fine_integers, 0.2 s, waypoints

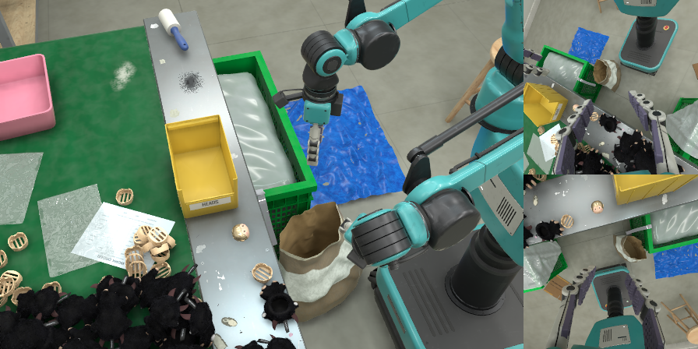R 588 -97 261, 0 -1 -100, -44 -90 1, 58. L 583 179 284, -22 -47 -86, -59 76 -26, 68. Camera 896 653 1132, -15 -62 -77, -97 26 -1
58779,-9741,26084,30530,-7133,-56,5805,58343,17941,28441,7957,-26046,5606,6822

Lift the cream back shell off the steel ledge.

66221,-3357,19391,30091,-9008,13,5804,62481,18182,25484,10730,-22837,7525,6821
